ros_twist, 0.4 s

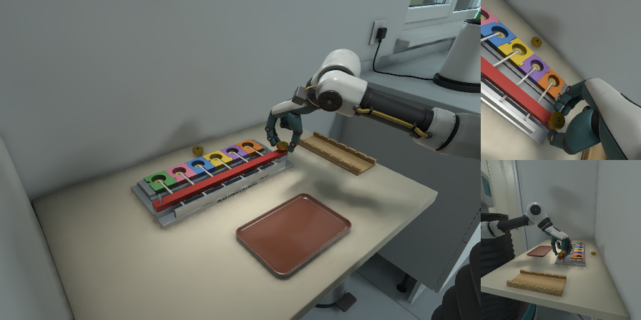R 474 -381 60, -1 -1 -100, 92 -39 0, 31, tips 15 24 125, 24 70 125, 6 70 125, -10 41 64, -22 41 58. Base. Camera 339 281 425, 30 -80 -53, -93 -36 2

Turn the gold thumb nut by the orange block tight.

twist: {linear: {x: -0.001, y: 0.002, z: -0.001}, angular: {x: 0.00, y: 0.00, z: 1.81}}
gripper: {position: 0.031}
thumb: {thumb_x: 0.000, thumb_y: 0.000, thumb_z: 0.000}
index: {index_x: 0.000, index_y: 0.000, index_z: 0.000}
middle: {middle_x: 0.000, middle_y: 0.000, middle_z: 0.000}
ring: {ring_x: 0.000, ring_y: -0.003, ring_z: 0.002}
little: {little_x: 0.001, little_y: -0.001, little_z: 0.003}
cmd_vel: {linear: {x: 0.000, y: 0.000}, angular: {z: 0.000}}
